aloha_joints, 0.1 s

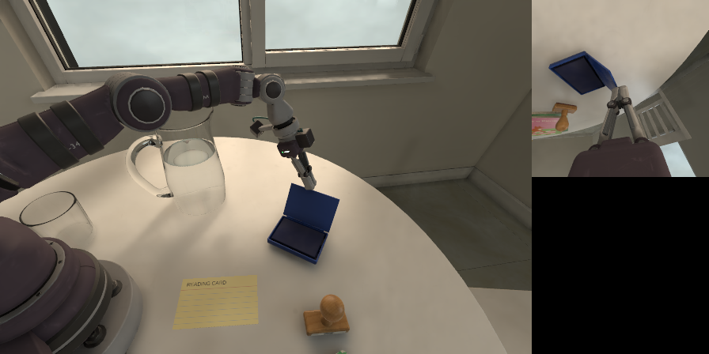R joints 6 72 -8 34 29 58 49, 393 -154 94, 15 -41 -90, 98 14 10, 0. Camera 68 -290 395, 61 45 -65, 60 -80 0
[0.106, 1.264, -0.147, 0.587, 0.499, 1.018, 0.853, 0.00]

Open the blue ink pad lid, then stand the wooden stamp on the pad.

[0.106, 1.265, -0.146, 0.587, 0.498, 1.017, 0.853, 0.00]
